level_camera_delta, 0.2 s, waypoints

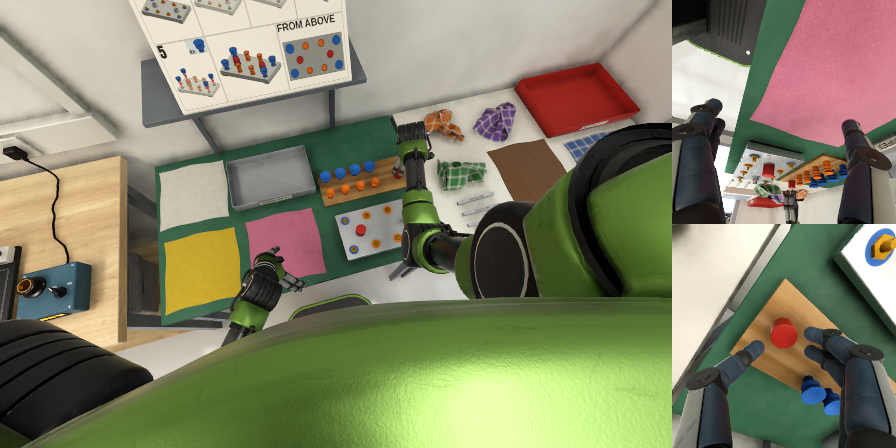R 244 864 564, -4 100 -7, -49 -8 -87, 43, tips 0 -31 145, 12 30 146, -12 30 147. L -149 848 182, 28 94 20, -58 0 82, 126, tips 0 75 145, 12 -74 147, -12 -74 147. Base. Head -15 69. Camera 1730, 0 93 36, 100 0 0

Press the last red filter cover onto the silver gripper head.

R501520501500500500501t500500500i500500500m500500500 L500500499499498500500 B500500500
